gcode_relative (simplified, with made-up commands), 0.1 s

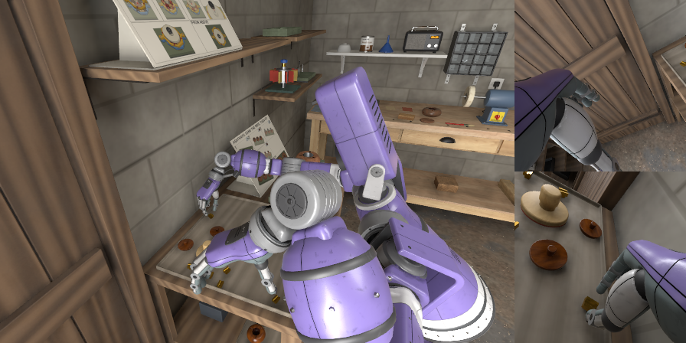R 671 -219 884, 0 0 -100, 52 86 0, 14, tips 15 26 124, 15 68 126, 6 43 74, -10 40 66. L 370 350 1202, 0 0 -100, -100 0 0, 96, tips 15 12 123, 21 -106 124, 4 -106 125, -13 -107 122. Base. Camera 258 653 1592, 20 -85 -49, -98 -22 -2

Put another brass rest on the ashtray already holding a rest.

T1 G91 G1 X-0.2 Y-0.3 Z-5.0 A0.0 B0.0 C0.0 S10.3
T1 M100 (thumb) 0.0 1.5 0.0
T1 M100 (index) 0.1 -2.5 -0.5
